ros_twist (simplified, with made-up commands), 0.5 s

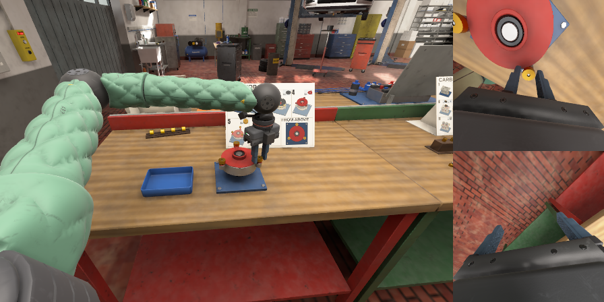R 660 -560 223, 0 0 -100, 0 100 0, 110. L 691 242 109, 0 0 -100, 88 -48 0, 31. Head 31 32. Camera 138 43 503, 72 43 -54, 51 -86 -1

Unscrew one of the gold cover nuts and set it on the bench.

right_twist: {linear: {x: 0.000, y: 0.000, z: 0.000}, angular: {x: 0.00, y: 0.00, z: 0.00}}
right_gripper: {position: 0.110}
left_twist: {linear: {x: 0.000, y: 0.000, z: 0.001}, angular: {x: 0.00, y: 0.01, z: -2.03}}
left_gripper: {position: 0.031}
head: {pan: 0.00, tilt: 0.00}
